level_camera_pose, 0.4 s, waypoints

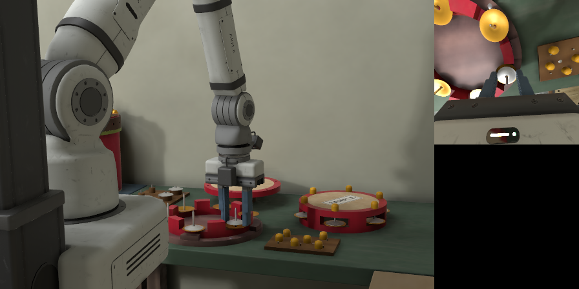R 31 353 1221, 1 100 1, 88 0 -47, 37. Base. Camera 397, 0 16 99, 100 2 0
R508588555501600501588500453037 B500500500

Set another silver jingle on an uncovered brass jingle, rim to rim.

R508589555501600501588500453047
